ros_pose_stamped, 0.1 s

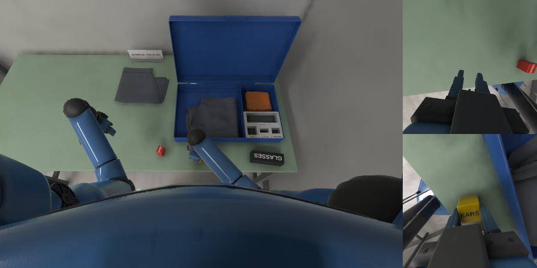R 362 17 44, 0 0 -100, 95 -32 0, 45. L 441 423 162, 9 0 -100, -35 -94 -3, 30. Base. Head 0 66. Camera 90 0 912, 41 0 -91, 0 -100 0
right_pose: {position: {x: 0.3624, y: 0.0170, z: 0.0440}, orientation: {x: 0.812, y: 0.584, z: -0.002, w: 0.000}}
right_gripper: {position: 0.0449}
left_pose: {position: {x: 0.4413, y: 0.4231, z: 0.1616}, orientation: {x: -0.983, y: 0.179, z: -0.045, w: 0.007}}
left_gripper: {position: 0.0297}
base: {forward: 0.0000, left: 0.0000, turn_left: 0.000}
head: {pan: 0.000, tilt: 1.148}

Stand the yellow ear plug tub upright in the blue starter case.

right_pose: {position: {x: 0.3625, y: 0.0170, z: 0.0617}, orientation: {x: 0.812, y: 0.584, z: -0.002, w: 0.000}}
right_gripper: {position: 0.0351}
base: {forward: 0.0001, left: -0.0001, turn_left: 0.000}
head: {pan: 0.002, tilt: 1.146}
